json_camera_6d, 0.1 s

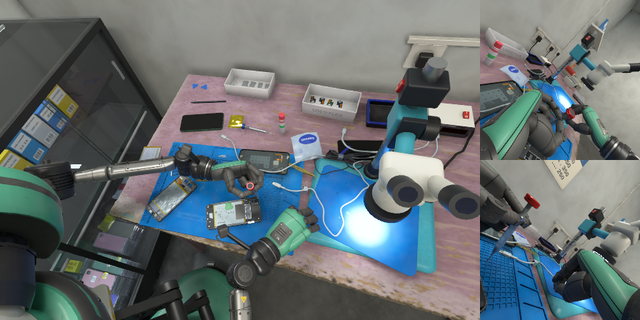R 158 146 648, 61 6 79, 46 -84 -29, 0, tips 14 40 124, 21 49 125, 4 50 125, -12 51 122, -28 53 109. L 42 87 650, 57 73 -38, -82 54 -19, 0, tips 17 -37 106, 19 -54 108, 6 -46 62, -10 -43 56, -22 -42 51. Camera 694, -15 -52 -84
{"right": {"position": [0.158, 0.146, 0.648], "rotation": [-0.647, -0.544, 0.534, 0.462, -0.837, -0.293], "gripper": 0.000, "thumb": [0.014, 0.040, 0.124], "index": [0.021, 0.049, 0.125], "middle": [0.004, 0.050, 0.125], "ring": [-0.012, 0.051, 0.122], "little": [-0.028, 0.053, 0.109]}, "left": {"position": [0.042, 0.087, 0.650], "rotation": [-0.068, -0.425, -0.903, -0.820, 0.539, -0.192], "gripper": 0.000, "thumb": [0.017, -0.037, 0.106], "index": [0.019, -0.054, 0.108], "middle": [0.006, -0.046, 0.062], "ring": [-0.010, -0.043, 0.056], "little": [-0.022, -0.042, 0.051]}}

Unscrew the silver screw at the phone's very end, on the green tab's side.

{"right": {"position": [0.158, 0.146, 0.648], "rotation": [-0.648, -0.544, 0.534, 0.462, -0.837, -0.293], "gripper": 0.000, "thumb": [0.015, 0.042, 0.123], "index": [0.022, 0.051, 0.125], "middle": [0.004, 0.050, 0.125], "ring": [-0.012, 0.051, 0.122], "little": [-0.028, 0.053, 0.109]}, "left": {"position": [0.040, 0.087, 0.651], "rotation": [-0.080, -0.408, -0.909, -0.901, 0.420, -0.110], "gripper": 0.001, "thumb": [0.019, -0.053, 0.097], "index": [0.022, -0.039, 0.097], "middle": [0.006, -0.045, 0.063], "ring": [-0.011, -0.043, 0.056], "little": [-0.022, -0.042, 0.051]}}
